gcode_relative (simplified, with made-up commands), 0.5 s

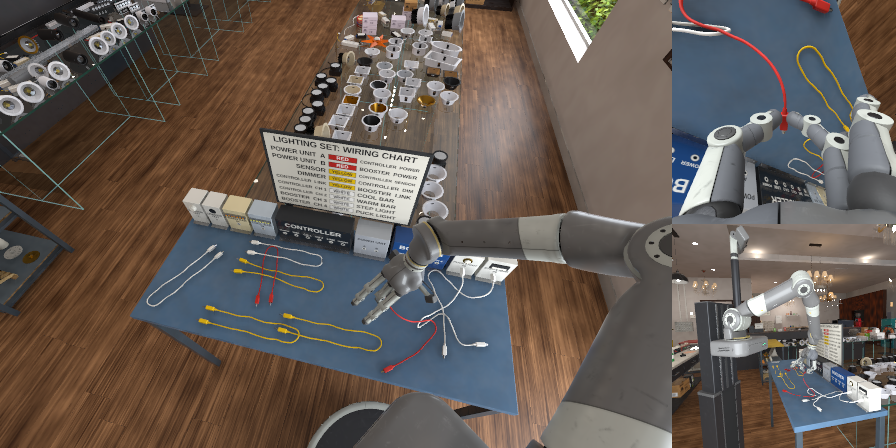R 334 372 119, -28 9 -96, -94 16 29, 5, tips 0 -15 175, 30 102 174, 0 13 177, -30 95 176. Base. Head 48 54. Camera -11 212 969, 39 44 -81, 75 -67 0

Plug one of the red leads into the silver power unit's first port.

G91 G1 X21.1 Y82.9 Z-22.1 A2.3 B10.4 C-28.0 S0.0
